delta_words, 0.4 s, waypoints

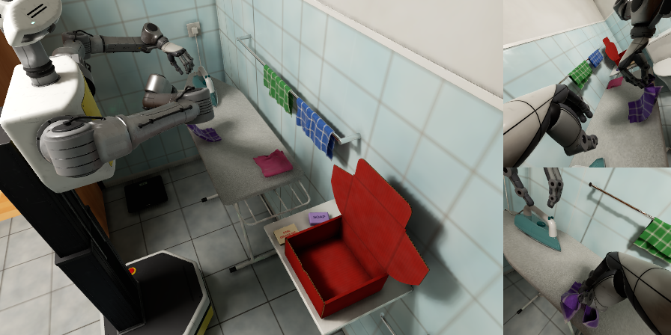R -342 818 1215, -9 99 14, 82 0 57, 0, tips 17 42 135, 24 54 136, 7 53 136, -11 51 131. L -370 736 1442, 30 94 -15, -83 34 43, 33, tips 15 -26 134, 25 -75 136, 7 -75 135, -11 -76 132. Base. Camera 999, -4 70 71, 100 6 0

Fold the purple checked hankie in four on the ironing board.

R left 6 near 8 cw 1t503525490i497485494m499492496 L right 0 ccw 1 open 1t500501500 B500500500
